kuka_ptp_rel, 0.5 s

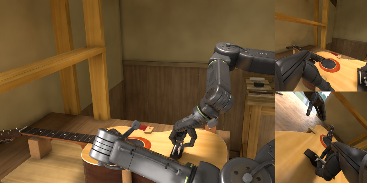R joints 100 -3 -104 98 -122 81 -76, 465 140 1023, 5 1 -100, 100 8 5, 4, tips 15 27 90, 15 52 92, 5 36 63, -8 34 56, -17 33 50. L joints 59 47 -38 62 116 -76 -16, 597 270 1075, -25 -68 -68, -87 48 -16, 81, tips 13 10 103, 18 -89 104, 3 -90 105, -11 -90 102, -24 -88 86. Torso joints 765. Base. Camera 279 904 1479, 38 -87 -32, -92 -39 -4

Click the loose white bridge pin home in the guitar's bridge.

R: PTP_REL {A1 -0.51, A2 -0.53, A3 -0.49, A4 0.35, A5 -0.60, A6 0.19, A7 1.07}
R: GRIP(4.1)
